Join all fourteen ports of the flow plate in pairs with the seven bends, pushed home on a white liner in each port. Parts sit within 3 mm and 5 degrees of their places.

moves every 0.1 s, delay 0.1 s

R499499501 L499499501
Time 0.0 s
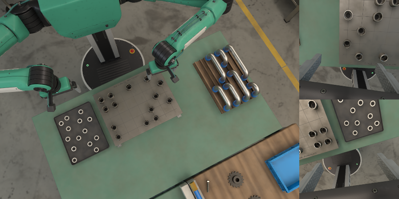C576 R403725312501600500406501467110e310685315 L507738342500600500406500467110e567697410

B502505500
B507517498
B513530497
B517537496
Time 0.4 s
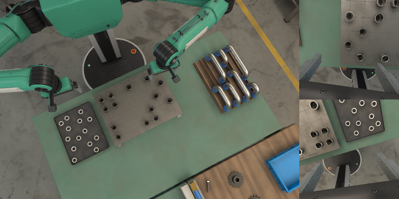C576 R405725312502600500406501467110e313685315 L510737341501600500405501467110e571697410

B516535497
B511525498
hold
hold
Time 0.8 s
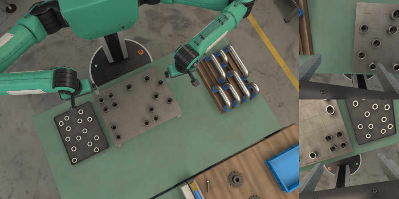C576 R423725310500600500405500468110e328685314 L527739339499600500405499468110e586697407

hold
hold
hold
hold
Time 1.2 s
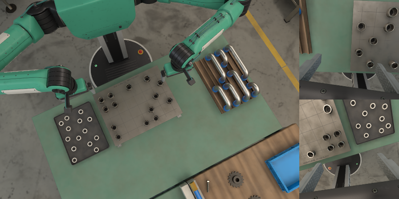C576 R419725310501600500405501468110e327685314 L523738339500600500405500468110e586697407

hold
hold
hold
hold
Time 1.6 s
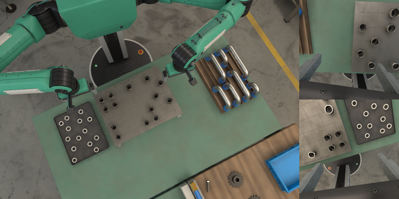C576 R420725310501600500405501468110e328685314 L524738339500600500405500468110e586697407

R499506499500500501460 L506502505500500500460
R498515498500499501460 L515504510500500500460
R495527496500498500460 L526507518500500500460
R493538494500498500460 L535509525500500500460
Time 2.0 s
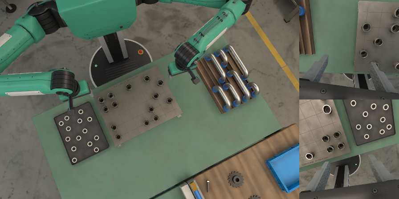C576 R419729309500600500406500467066e328686314 L529739342500600500405500468072e587698410

R492545493500498500477e492521499 L540511529500500500473
R492547492500497500500e492520500 L542511529
R491547492499497500500 L542512530
R491547492499497500500 L542512529
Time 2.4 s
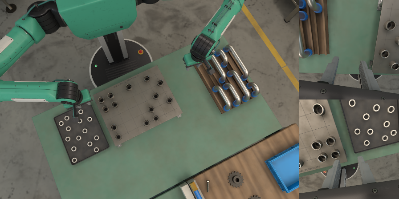C576 R416749305500600500407500463035e324695314 L547745354500600500405500468042e592704431

R491547491500497500500 L541511528
R491548491500497500500 L538510526
R491548491500497500500e498519500 L528508520
R491547491500497499500e497518501 L517505513
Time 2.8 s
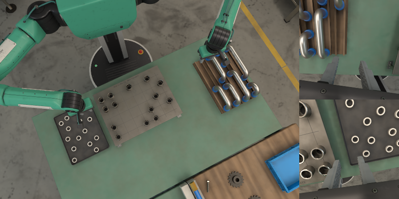C576 R413771301499600500409500459035e321706314 L564750366499600500405499468042e591709451

R491545491499497499500e499519500 L508501506
R492542492499498500500e499517500
R494531495500499500500
R496519497500499500500
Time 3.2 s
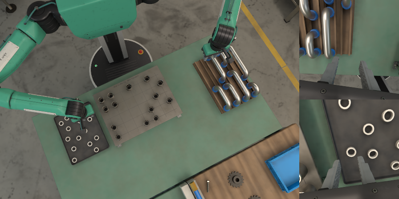C576 R409790297500600500410500456035e320713314 L567751368500600500405500468042e591710457

R498508499
hold
hold
hold
hold
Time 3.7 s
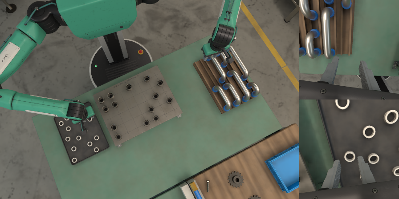C576 R409794297500600500411500455035e320716314 L567751368500600500405500468042e591710456

hold
R499498501 L498498502
hold
L499499501
hold
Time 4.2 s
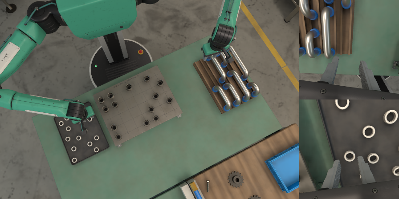C576 R409793297500600500411500455035e320715314 L567751368500600500405500468042e591710457

hold
R498510501
R497518501
R498516500
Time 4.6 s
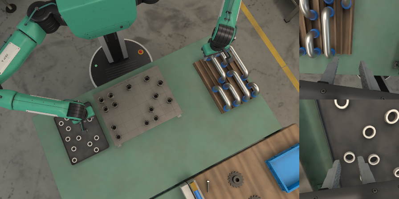C576 R409796297500600500411500455035e320716314 L567751368500600500405500468042e591710456

R499510500
hold
R500501501
R500500501500500500484
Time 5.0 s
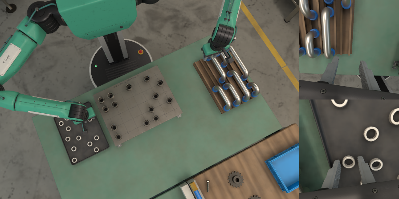C576 R408800297500600500411500455035e321719314 L567751368500600500405500468042e591710456

hold
hold
hold
R499498500500500499494
R500491501
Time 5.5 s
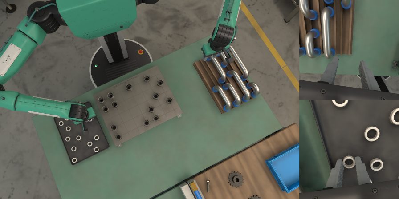C576 R409800297500600500411500455025e321719314 L567751368500600500405500468042e591710457

R502482501
R510469503
R519460505e515482490
R529457506
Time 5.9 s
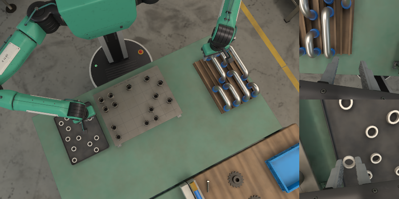C576 R412790297501600500411501455025e321716314 L567751368500600500405500468042e591710457

R536462508
R543474510
R548486511
R552494511499500500500
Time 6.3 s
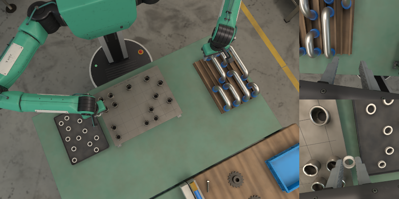C576 R429777301500600501411500455025e334709307 L567751368500600500405500468042e591710456

R553498512e554497484
R553500512 Le499496498
R552499512
R552500512
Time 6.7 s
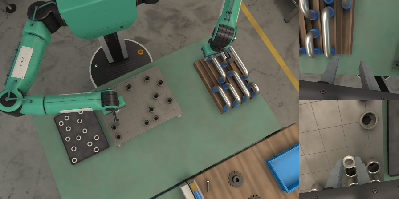C576 R453776306499600500411499455025e358708300 L567751368500600500405500468042e591710456

R552500512 L498499501
R552499511
R552499512
R552499512
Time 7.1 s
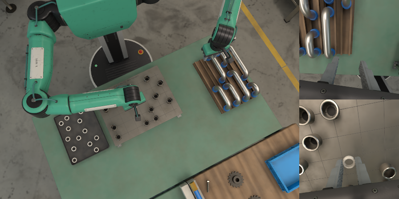C576 R476776311499600500411499455025e382709299 L567751368500600500405500468042e591709457

R552499512
R552499512
R552499511
R551499511
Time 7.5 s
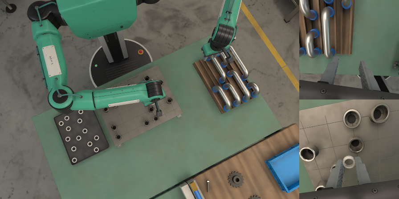C576 R500776317499600500411499455025e405711304 L567751368500600500405500468042e591709457

R547499510
R535500508
R521500505
R508500502
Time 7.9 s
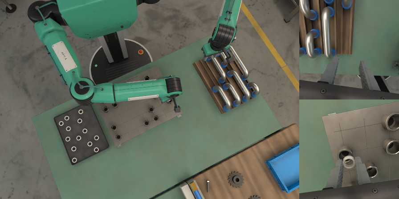C576 R518776321499600500411499455025e425712313 L567751368500600500405500468042e591709456

R501500500
hold
hold
R498505500
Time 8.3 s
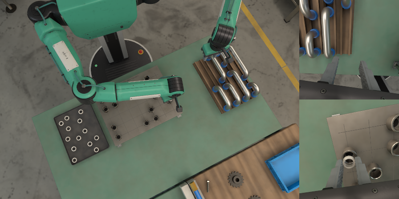C576 R520777321500600500411500455025e427713314 L567751368500600500405500468042e591709456

R497510500
R497510500
R498506500
R499503501
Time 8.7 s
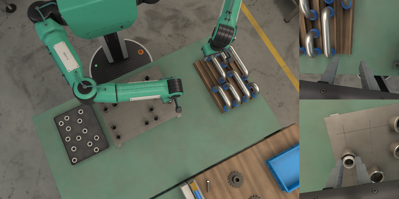C576 R519781321500600500411500455025e427714314 L567751368500600500405500468042e591709456

R499501501500500500511
hold
hold
hold
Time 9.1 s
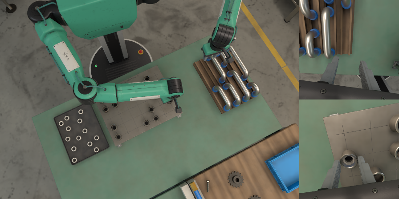C576 R519781321500600500411500455036e427715314 L567751368500600500405500468042e591709456

R498498500
R494494498
R487490495
R474490489
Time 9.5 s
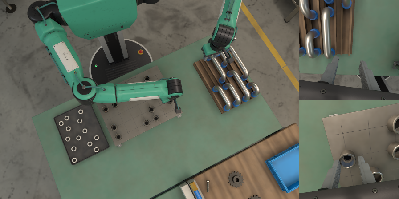C576 R518780320500600500411500455036e426715313 L567751368500600500405500468042e591709456

R462493483
R454496479
R452499478
R452500478
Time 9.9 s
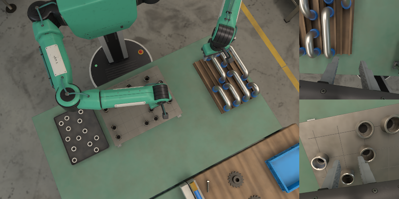C576 R501778312500600500411500455036e411712306 L567751368500600500405500468042e591709456

R452500478
R452499478
R452499478
R452500478e457497495
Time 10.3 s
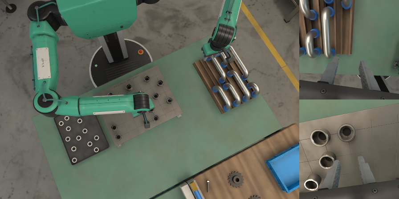C576 R481778301500600500411500455036e391712300 L567751368500600500405500468042e591709457

R453500478e458496498 Le500500498
R452500478
R452499478
R452498477
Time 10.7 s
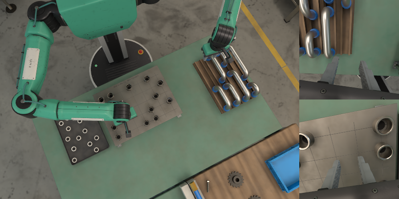C576 R461778291500600500411500455036e371711299 L567751368500600500405500468042e591710457

R452500478
R452500479
R453502479
R456510480
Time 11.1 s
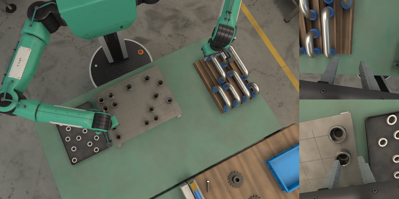C576 R440778281500600500411500455036e352711301 L567751368500600500405500468042e591709457

R460519482e474506508
R467529484
R473534488500500500500
R481528493
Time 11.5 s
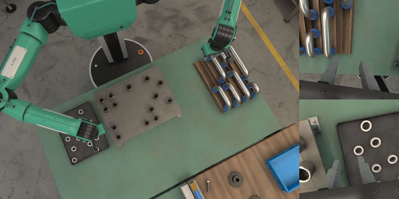C576 R424789273500600500411500455036e339714305 L567751368500600500405500468042e591709457

R488517496
R495507498
hold
hold
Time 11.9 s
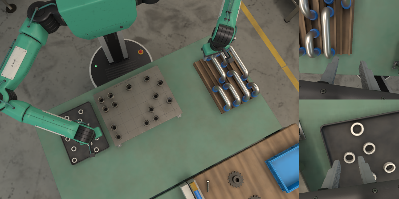C576 R420795271500600500411500455036e336718306 L567751368500600500405500468042e591709457

R499500501
hold
R499499501
R499501501
R498507501
